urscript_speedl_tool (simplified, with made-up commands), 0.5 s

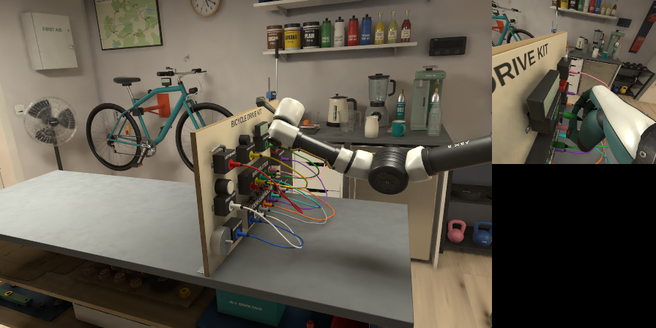R 89 297 1151, -35 86 38, 53 -14 83, 1, tips 17 34 107, 19 55 109, 6 45 63, -10 43 56, -22 42 51. Base. Camera 560, -2 29 96, 100 5 0

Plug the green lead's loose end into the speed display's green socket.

speedl(in_tool([0.014, -0.002, 0.006, 0.00, 0.00, 0.00]), a=5)
rq_move(255)
set_thumb([0.000, 0.000, 0.000])
set_index([0.000, -0.002, -0.002])
set_middle([0.000, 0.000, 0.000])
set_ring([0.000, 0.000, 0.000])
set_little([0.000, 0.000, 0.000])
set_base([0.000, 0.000, 0.000])
